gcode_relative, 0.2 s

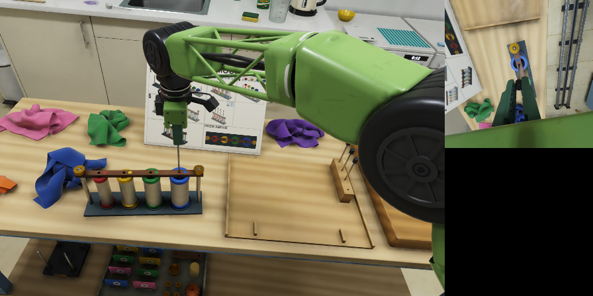R 1000 255 254, 0 -2 -100, -93 38 0, 12. Base. Camera 473 441 760, 63 -37 -68, -45 -89 8

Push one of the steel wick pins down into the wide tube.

G91 G1 X0.1 Y0.0 Z-4.1 A0.0 B0.0 C0.0 S0.0
